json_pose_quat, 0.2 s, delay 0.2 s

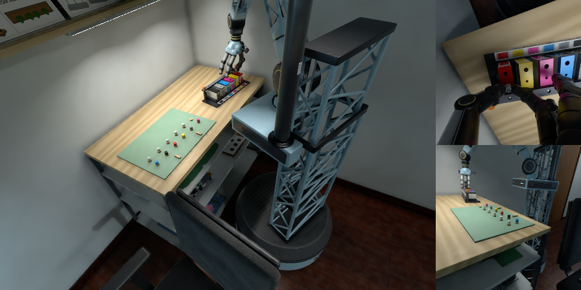R 641 -192 928, 0 6 -100, 1 100 6, 7, tips 0 -17 175, 30 95 176, 0 14 177, -30 94 176. Base. Camera -406 684 1606, 60 -38 -70, -61 -79 -9
{"arm": {"position": [0.641, -0.192, 0.928], "rotation": [0.001, 0.004, 0.999, 0.032], "gripper": 0.007, "thumb": [0.000, -0.017, 0.175], "index": [0.030, 0.095, 0.176], "middle": [0.000, 0.014, 0.177], "ring": [-0.030, 0.094, 0.176]}, "base": [0.000, 0.000, 0.000]}

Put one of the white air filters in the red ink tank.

{"arm": {"position": [0.641, -0.192, 0.927], "gripper": 0.009, "thumb": [0.000, -0.018, 0.175], "middle": [0.000, 0.015, 0.177], "ring": [-0.030, 0.095, 0.176]}}
